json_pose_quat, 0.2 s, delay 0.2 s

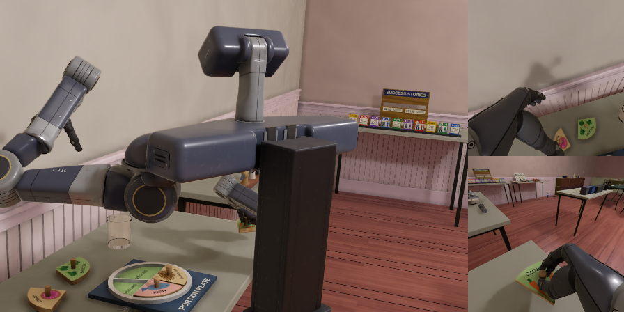R 480 -468 92, 49 -28 -83, -50 -87 0, 10, tips 15 33 124, 23 59 126, 6 56 125, -10 42 56, -22 41 52. L 495 229 434, 20 -26 -94, -80 -60 0, 96, tips 15 12 123, 21 -106 124, 4 -106 125, -13 -107 122, -28 -104 102. Base. Camera -729 762 716, 71 -67 -22, -68 -73 5
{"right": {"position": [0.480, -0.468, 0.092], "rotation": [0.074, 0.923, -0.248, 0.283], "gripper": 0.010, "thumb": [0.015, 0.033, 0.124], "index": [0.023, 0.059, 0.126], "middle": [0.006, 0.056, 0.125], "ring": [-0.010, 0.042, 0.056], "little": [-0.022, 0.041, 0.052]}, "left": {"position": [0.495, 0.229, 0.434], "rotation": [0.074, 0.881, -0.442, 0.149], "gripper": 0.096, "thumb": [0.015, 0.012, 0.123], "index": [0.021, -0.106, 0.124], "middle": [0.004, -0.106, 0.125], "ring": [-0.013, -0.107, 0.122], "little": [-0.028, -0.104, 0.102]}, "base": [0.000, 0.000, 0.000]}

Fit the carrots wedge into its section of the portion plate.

{"right": {"position": [0.480, -0.469, 0.095], "rotation": [0.076, 0.922, -0.248, 0.286], "gripper": 0.000, "thumb": [0.016, 0.045, 0.121], "index": [0.023, 0.052, 0.124], "middle": [0.006, 0.050, 0.123], "ring": [-0.010, 0.043, 0.056], "little": [-0.021, 0.041, 0.051]}}
